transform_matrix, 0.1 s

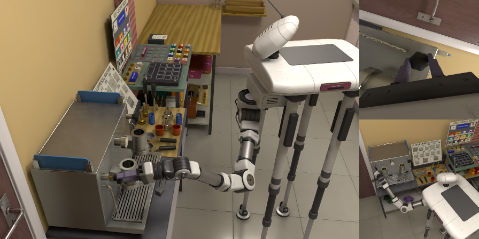R 861 407 295, 99 -2 -13, 12 47 87, 39. Base. Camera 782 1364 1211, -12 -81 -57, -99 15 0
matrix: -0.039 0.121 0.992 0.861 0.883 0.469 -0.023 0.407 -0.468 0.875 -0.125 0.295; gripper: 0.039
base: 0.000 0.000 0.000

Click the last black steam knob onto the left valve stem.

matrix: -0.038 0.120 0.992 0.869 0.885 0.464 -0.022 0.405 -0.463 0.877 -0.124 0.296; gripper: 0.030
